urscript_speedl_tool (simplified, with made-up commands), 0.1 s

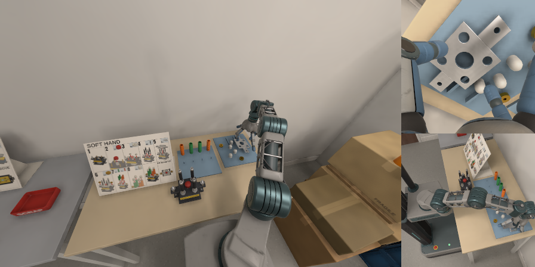R 316 671 695, -11 99 -5, -97 -12 -21, 80, tips 0 -50 157, 124 0 139, 0 49 158, -124 0 138. Base. Camera 748, 0 67 75, 100 0 0

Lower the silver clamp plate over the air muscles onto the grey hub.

speedl(in_tool([-0.005, -0.009, 0.010, 0.00, 0.00, 0.00]), a=5)
rq_move(127)
set_thumb([0.000, 0.000, 0.000])
set_index([0.000, 0.000, 0.000])
set_middle([0.000, 0.000, 0.000])
set_ring([0.000, 0.000, 0.000])
set_base([0.000, 0.000, 0.00])
